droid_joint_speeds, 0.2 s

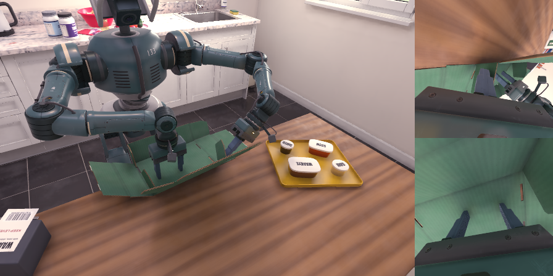R joints 89 19 -95 94 -92 85 -104, 445 -28 865, 1 0 -100, -1 -100 0, 68. L joints 85 53 -91 88 -54 64 -145, 503 167 912, -2 -68 -73, 20 -72 66, 0. Torso joints 334. Base. Camera 1016 -241 1473, -67 42 -61, 51 86 3

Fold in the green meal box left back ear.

[0.00, 0.00, 0.00, 0.00, 0.00, 0.00, 0.00, 0.38, -0.01, -0.27, -0.01, 0.09, -0.15, -0.22, 0.32, 1.00, 0.000, 0.000, 0.000, 0.00]
